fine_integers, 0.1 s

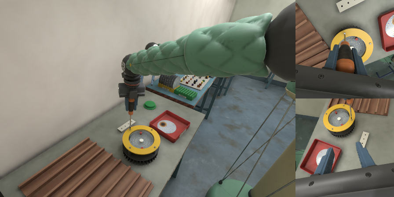R 834 -242 265, 7 71 -70, 99 -10 0, 50. L 898 -36 229, 0 0 -100, -96 -28 0, 27. Base. Camera 841 551 658, -2 -85 -53, -100 -3 9
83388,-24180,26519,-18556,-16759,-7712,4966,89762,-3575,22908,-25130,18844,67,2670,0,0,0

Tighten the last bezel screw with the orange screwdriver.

83396,-24135,26464,-18558,-16759,-7707,4966,89746,-3556,22930,-28951,12210,90,48,-4,4,-1
